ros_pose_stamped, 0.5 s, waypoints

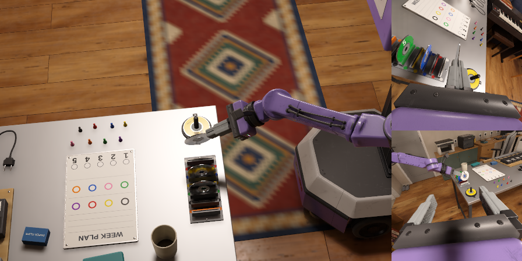R 479 -70 298, 29 92 -26, 96 -29 4, 94. L 620 314 125, 83 -6 -55, 11 -96 26, 1. Camera 693 1365 1602, -2 -58 -81, -100 9 -4
right_pose: {position: {x: 0.4792, y: -0.0704, z: 0.2975}, orientation: {x: -0.633, y: -0.482, z: -0.497, w: 0.348}}
right_gripper: {position: 0.0940}
left_pose: {position: {x: 0.6196, y: 0.3144, z: 0.1250}, orientation: {x: 0.874, y: 0.111, z: 0.465, w: 0.090}}
left_gripper: {position: 0.0006}

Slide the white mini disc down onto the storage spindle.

right_pose: {position: {x: 0.4790, y: -0.0708, z: 0.2976}, orientation: {x: -0.633, y: -0.481, z: -0.497, w: 0.348}}
left_pose: {position: {x: 0.6158, y: 0.2619, z: 0.1141}, orientation: {x: 0.760, y: 0.337, z: 0.478, w: 0.284}}
left_gripper: {position: 0.0000}
